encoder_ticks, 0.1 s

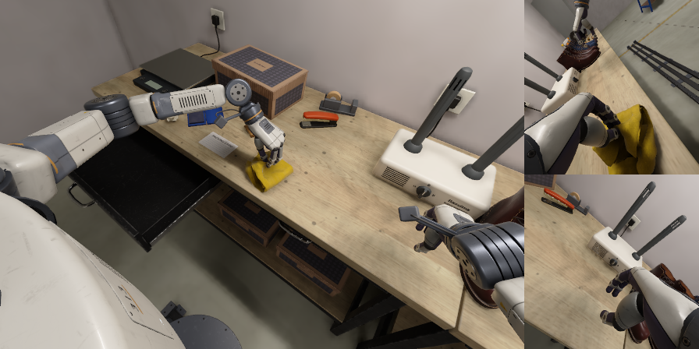R joints 117 71 -123 113 -115 48 -131, 566 -334 1032, 9 1 -100, 99 7 9, 34, tips 15 22 125, 24 71 125, 6 71 125, -10 40 66, -21 39 60. L joints 69 35 -68 80 102 -67 -50, 588 90 964, 0 -8 -100, -6 99 -8, 0, tips 14 -37 125, 24 -51 125, 7 -51 126, -10 -43 56, -22 -42 51. Torso joints 721. Base. Camera 166 -186 1510, 52 37 -77, 61 -79 3
3380,2857,650,3331,735,2590,557,34,15,22,125,24,71,125,6,71,125,-10,40,66,-21,39,60,2830,2447,1274,2962,3210,1283,1478,0,14,-37,125,24,-51,125,7,-51,126,-10,-43,56,-22,-42,51,721,0,0,2048

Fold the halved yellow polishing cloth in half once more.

3380,2857,650,3331,735,2590,556,33,15,23,125,24,71,125,6,71,125,-10,40,65,-21,39,60,2866,2429,1239,2954,3167,1238,1508,0,16,-51,121,22,-46,123,5,-43,123,-10,-43,55,-21,-41,51,721,0,0,2048
